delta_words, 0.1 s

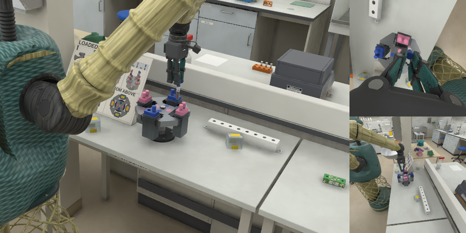R 46 597 1449, 1 100 1, -50 1 -87, 15. Base. Camera 881, 3 46 89, 100 -7 0

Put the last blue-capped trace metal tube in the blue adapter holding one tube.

R left 53 near 1 tipleft 1 close 6 B500500500
